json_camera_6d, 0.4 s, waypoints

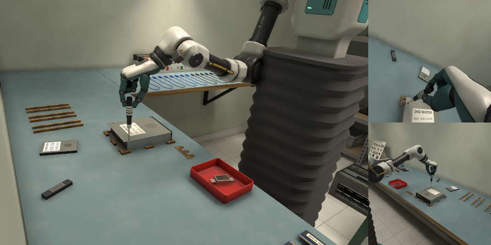R -157 -59 773, -23 91 34, -94 -12 -32, 2, tips 19 37 124, 18 63 126, 6 45 63, -10 43 56, -21 38 54. Base. Camera 1226, 9 -91 -40
{"arm": {"position": [-0.157, -0.059, 0.773], "rotation": [0.253, 0.396, -0.883, -0.939, -0.118, -0.322], "gripper": 0.002, "thumb": [0.019, 0.037, 0.124], "index": [0.018, 0.063, 0.126], "middle": [0.006, 0.045, 0.063], "ring": [-0.010, 0.043, 0.056], "little": [-0.021, 0.038, 0.054]}, "base": [0.000, 0.000, 0.000]}

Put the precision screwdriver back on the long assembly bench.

{"arm": {"position": [-0.155, -0.052, 0.777], "rotation": [0.036, 0.394, -0.918, -0.972, -0.198, -0.123], "gripper": 0.000, "thumb": [0.023, 0.059, 0.115], "index": [0.020, 0.040, 0.117], "middle": [0.006, 0.043, 0.064], "ring": [-0.010, 0.043, 0.055], "little": [-0.020, 0.039, 0.054]}, "base": [0.000, 0.000, -0.001]}
